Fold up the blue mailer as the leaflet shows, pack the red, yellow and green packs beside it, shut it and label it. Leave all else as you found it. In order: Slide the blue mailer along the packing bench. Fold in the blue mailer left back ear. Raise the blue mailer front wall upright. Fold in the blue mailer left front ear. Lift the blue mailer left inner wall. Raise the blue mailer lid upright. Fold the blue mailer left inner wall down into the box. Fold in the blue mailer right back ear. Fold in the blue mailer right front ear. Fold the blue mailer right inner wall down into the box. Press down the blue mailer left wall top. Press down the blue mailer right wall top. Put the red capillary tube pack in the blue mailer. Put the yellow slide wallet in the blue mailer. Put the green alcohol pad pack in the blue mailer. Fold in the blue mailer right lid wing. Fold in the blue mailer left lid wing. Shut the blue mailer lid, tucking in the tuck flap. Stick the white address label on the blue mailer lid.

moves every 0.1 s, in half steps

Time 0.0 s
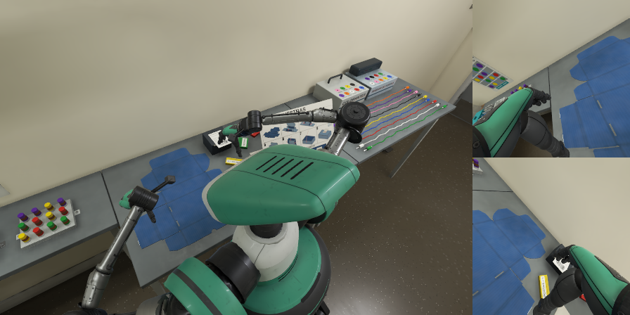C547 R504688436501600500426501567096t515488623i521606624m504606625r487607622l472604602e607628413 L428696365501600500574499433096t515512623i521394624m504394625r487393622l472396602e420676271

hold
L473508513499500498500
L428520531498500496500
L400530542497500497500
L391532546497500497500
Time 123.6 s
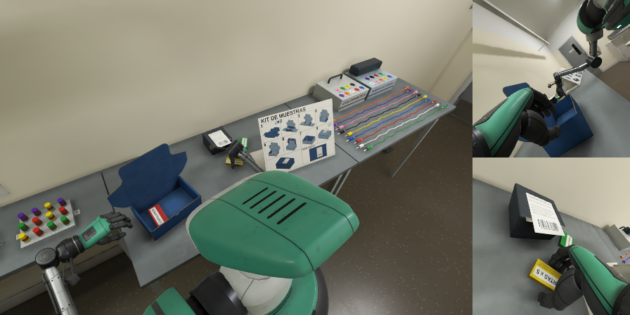C547 R510733460500600500516500599058t515509624i521582625m504583625r488580621l473582611e570709383 L414707350549574546446567449026t515474624i521433625m504433625r487432622l473430609e427702256

Rt500506500i500495500m500495500r500495500l499505498
Ri500495500m500495500r500495500l499508498
Rt500506500i500495500r500496500
Rm500496500r500496500
Rt500506500i500495500m500496500r500496500
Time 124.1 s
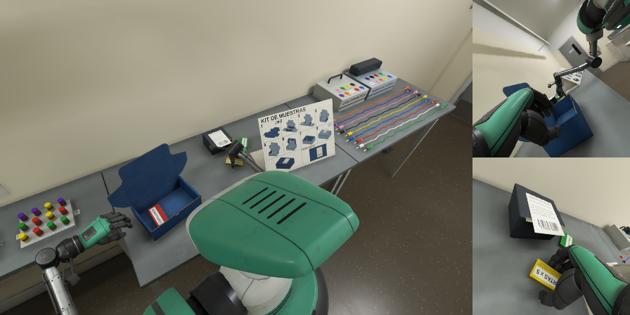C547 R510733460500600500517500599050t515513624i521578625m504576625r488573621l472590609e570709383 L414707350549574546446567449026t515474624i521433625m504433625r487432622l473430609e427702256

Rm500496500r500496500
Rt500505500i500495500m500496500r500496500
Rt500505500m500496500r500496500
Ri500495500m500496500r500496500
Rt501505500m500496500r500496500
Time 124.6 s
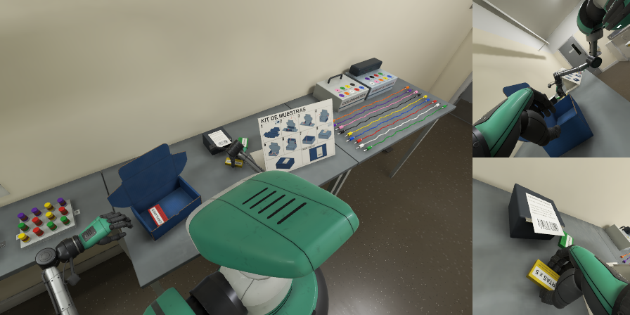C547 R510733460500600500517500599042t515515624i521575625m504569625r488567621l472590609e570709383 L414707350549574546446567449026t515474624i521433625m504433625r487432622l473430609e427702256

Ri500495500m500496500r500496500
Rt501500500m500496500r500501500
Ri500495500m500499500
Ri500495500m500501500
Rt500501500i500494500
Ri500494500
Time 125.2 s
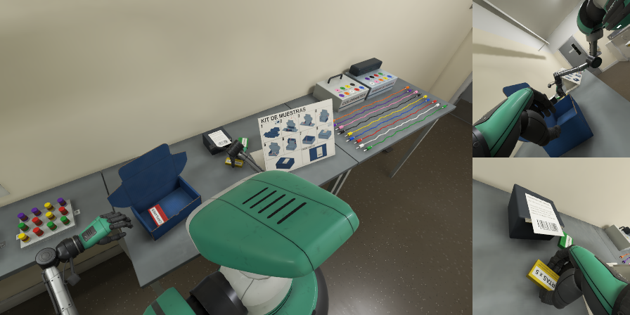C547 R511733460500600501517499599041t515514624i521572626m504568625r488568621l472590609e570709383 L414707350549574546446567449026t515474624i521433625m504433625r487432622l473430609e427702256

Ri500493499
R500510496497500499500i500492499
hold
R499510498t500504500i500499500m500499500
Rt501510499i499496499m500498499r500499500
Rt501515498i499494498m500497499
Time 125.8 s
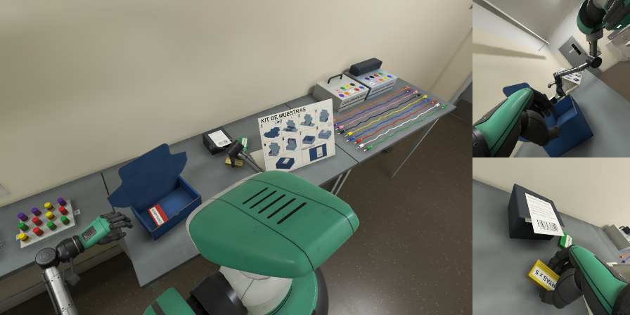C547 R510733460500600501517499599037t515516624i521569626m504568625r488567621l472590609e570709383 L414707350549574546446567449026t515474624i521433625m504433625r487432622l473430609e427702256

Rt501515498i500492498m500497499
R501494497t501515498i500491498m500495499r500499500
R502466499r500498500
R499438503e495482522
R498428501
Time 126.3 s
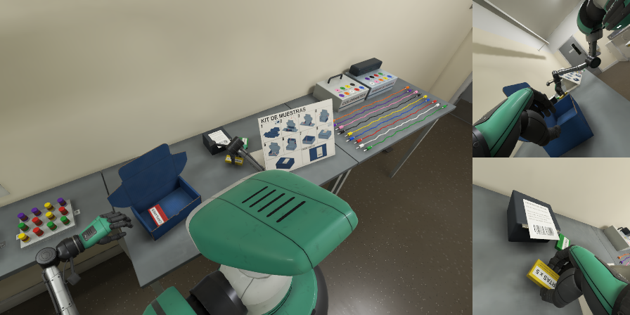C547 R510727460500600500517500599035t515518624i521568625m504567625r488567622l472590609e569708385 L414707350549574546446567449026t515474624i521433625m504433625r487432622l473430609e427702256

R499444498
R502472499
hold
hold
hold
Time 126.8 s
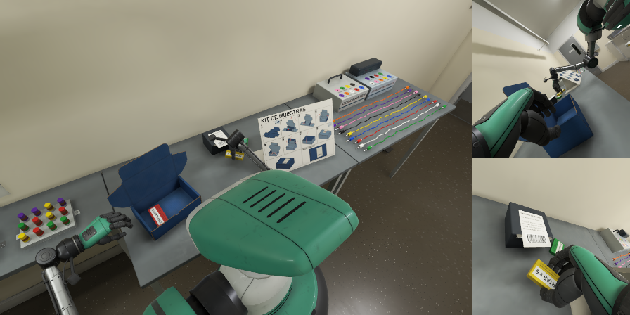C547 R510720460500600500517500599035t515518624i521568625m504567625r488567622l472590609e569706388 L414707350549574546446567449026t515474624i521433625m504433625r487432622l473430609e427702256

R478492466501472502500
R455484435503442503500
R446482426504430505500
R443482429503428503500
R440482433503428503500
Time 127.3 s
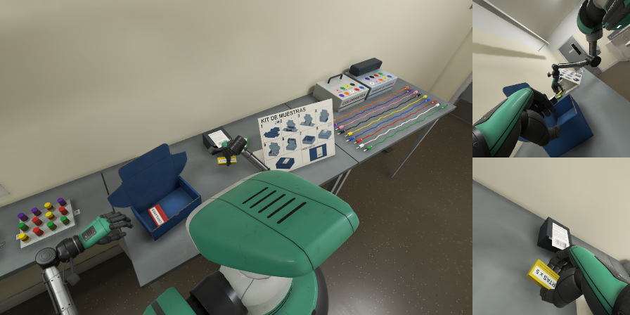C547 R499716445498600503470497595035t515518624i521568625m504567625r488567622l472590609e575707384 L414707350549574546446567449026t515474624i521433625m504433625r487432622l473430609e427702256

R437482435503428503500
R436482433503428503500
R436482433503428501500
R441482430504428498500
R447484428504426498500
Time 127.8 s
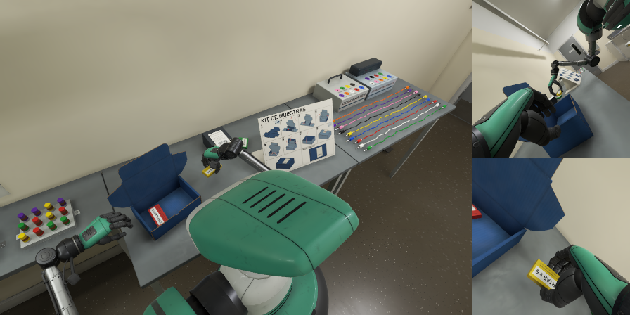C547 R483712427496600504417494556035t515518624i521568625m504567625r488567622l472590609e574705387 L414707350549574546446567449026t515474624i521433625m504433625r487432622l473430609e427702256

R449486424502426499500
R450486422501428497500
R449486422501428497500
R442488428498428496500r500497499
R433490436497428495500
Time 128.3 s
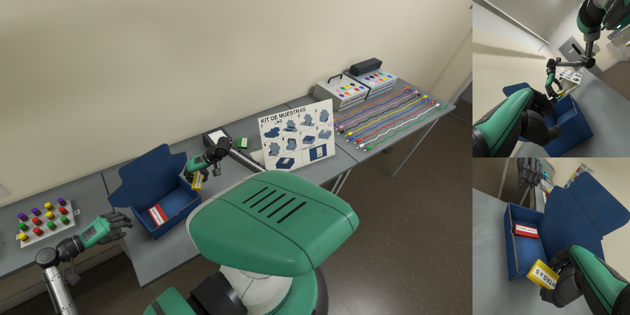C547 R469709407497600503400497492035t515518624i521568625m504567625r488566622l472590609e564702392 L414707350549574546446567449026t515474624i521433625m504433625r487432622l473430609e427702256

R424492445498428496500
R414494456498428496500
R412504466497432495500
R434538477498454496500
R465576487500476500500
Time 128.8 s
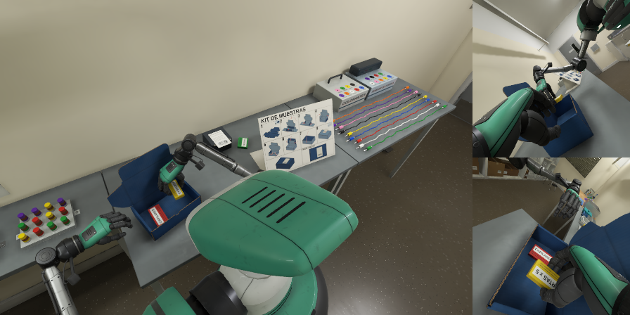C547 R448711397501600500423501437035t515518624i521568625m504567625r487566621l472590609e537695394 L414707350549574546446567449026t515474624i521433625m504433625r487432622l473430609e427701256

R489596496
R501594502501498502500
R503576501
R502554499500500500500t500511499i500494499m500497499r500499500
R500528500t500504500i500498500m500499500
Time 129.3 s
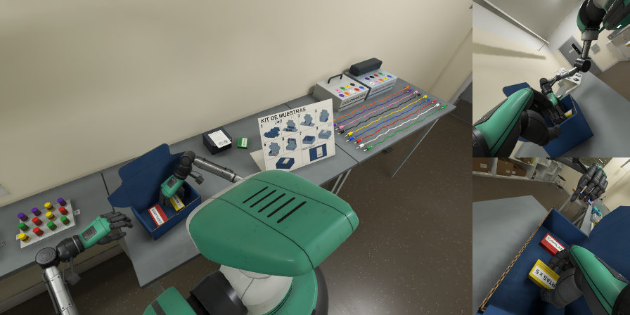C547 R446733396500600500426500433035t515517624i521568625m504567625r487566621l472590609e539700390 L414707350549574546446567449026t515474624i521433625m504433625r487432622l473430609e427702256

R500510500t500499500i500501500m500501500r500501500
Ri500502500m500502500r500502500l500501499
Rt500499500i500504500m500503500r500503500l500502499
Rt500498500i500505501m500503501r500503500l500504499
Rt500495500i500510501m500509501r500507500l499507497
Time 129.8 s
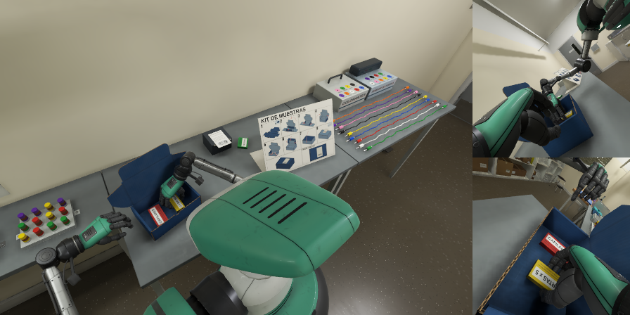C547 R446733396500600500425500433038t515515624i521568625m504568625r487569622l473590609e539700390 L414707350549574546446567449026t515474624i521433625m504433625r487432622l473430609e427702256

Rt500490500i500517501m500516501r500513500l500508497
Rt500491500i499520500m500518500r500512500l500505498
Rt500495500i499519500m500516500l500501500
Rt500502500i499515500m500511500l500498501
Rt500504500i500507500m500503500l500499500
